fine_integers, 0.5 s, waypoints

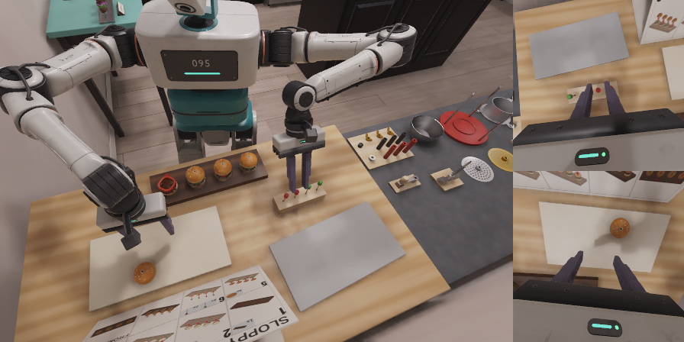R 546 -130 94, -1 0 -100, 20 -98 0, 74. L 434 267 121, 42 11 -90, 27 -96 0, 29. Base. Camera 774 89 736, -54 8 -84, 7 100 5
54606,-12950,9431,-31232,-3157,221,7413,43396,26742,12130,-29795,-4058,-6779,2909,0,0,0

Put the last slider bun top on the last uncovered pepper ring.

62597,-16300,6631,-31250,-3134,-37,7413,43420,26845,12105,-29728,-4028,-6859,2909,-1,0,-2
